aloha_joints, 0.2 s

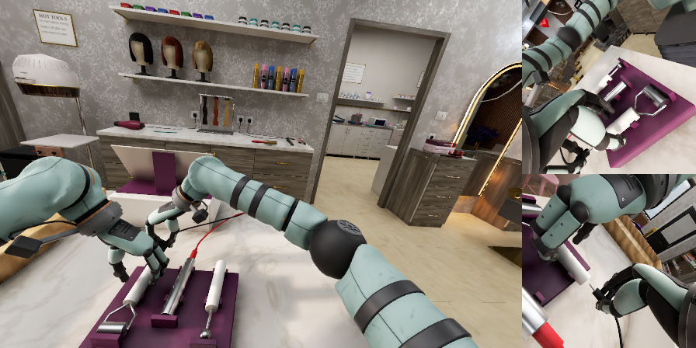R joints 103 33 -61 59 124 -80 -7, 651 15 940, 2 -1 -100, 26 97 0, 8, tips 13 27 105, 19 48 105, 5 47 105. L joints 94 45 -52 79 144 -101 -19, 555 50 950, 0 0 -100, 27 96 0, 39, tips 13 -14 105, 20 -65 105, 5 -65 106. Torso joints 137. Base. Camera 234 -34 1282, 86 -37 -36, -36 -93 10
[1.649, 0.792, -0.907, 1.383, 2.520, -1.762, -0.339, 0.48, 0.013, -0.014, 0.105, 0.020, -0.065, 0.105, 0.005, -0.065, 0.106, 1.792, 0.579, -1.056, 1.028, 2.161, -1.403, -0.125, 0.10, 0.013, 0.027, 0.105, 0.019, 0.048, 0.105, 0.005, 0.047, 0.105, 0.137, 0.000, 0.000, 0.000]

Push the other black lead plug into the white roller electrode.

[1.618, 0.787, -0.906, 1.395, 2.489, -1.740, -0.358, 0.48, 0.013, -0.014, 0.105, 0.020, -0.066, 0.105, 0.005, -0.065, 0.106, 1.787, 0.583, -1.057, 1.047, 2.158, -1.400, -0.121, 0.00, 0.014, 0.043, 0.100, 0.018, 0.041, 0.102, 0.004, 0.038, 0.101, 0.137, 0.000, 0.000, 0.000]
